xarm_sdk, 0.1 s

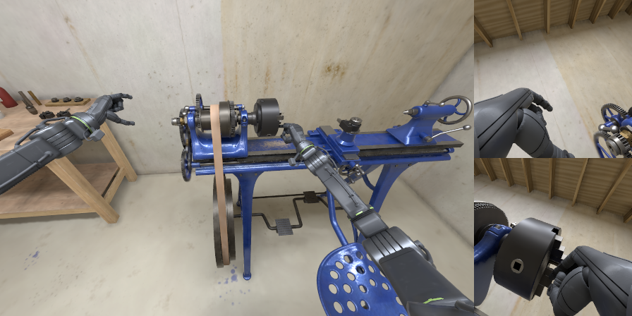R 712 -230 100, 80 44 -41, 46 0 89, 0, tips 18 37 68, 12 59 108, 5 37 62, -8 33 56, -19 33 50. L 679 297 232, 69 -49 -54, -61 0 -79, 48, tips 12 2 104, 13 -81 105, 5 -37 62, -9 -34 56, -18 -33 50. Camera 138 -6 491, 74 -6 -68, -8 -100 0
right.set_servo_cartesian([712.1, -229.6, 99.7, 114.6, -11.6, 113.6])
right.set_gripper_position(0)
right.move_thumb(17.6, 36.8, 67.5)
right.move_index(11.6, 58.7, 108.0)
right.move_middle(5.2, 36.6, 62.4)
right.move_ring(-8.3, 33.3, 55.9)
right.move_little(-18.9, 32.6, 50.1)
left.set_servo_cartesian([678.5, 297.1, 231.6, -124.2, -17.4, -113.9])
left.set_gripper_position(509)
left.move_thumb(12.4, 2.0, 104.2)
left.move_index(12.8, -81.0, 105.1)
left.move_middle(5.4, -36.8, 62.3)
left.move_ring(-8.7, -33.5, 55.6)
left.move_little(-18.2, -32.5, 49.8)

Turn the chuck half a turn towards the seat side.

right.set_servo_cartesian([700.0, -232.8, 111.8, 126.1, -16.2, 110.8])
right.set_gripper_position(5)
right.move_thumb(17.3, 37.6, 67.3)
right.move_index(13.6, 44.7, 106.0)
right.move_middle(5.2, 36.9, 62.3)
right.move_ring(-8.2, 33.4, 56.2)
right.move_little(-18.9, 32.7, 49.7)
left.set_servo_cartesian([677.5, 297.5, 232.1, -124.2, -17.4, -113.8])
left.set_gripper_position(508)
left.move_thumb(12.4, 1.1, 104.1)
left.move_index(12.8, -81.2, 105.0)
left.move_middle(5.4, -36.8, 62.4)
left.move_ring(-8.8, -33.5, 55.7)
left.move_little(-18.0, -32.5, 49.9)
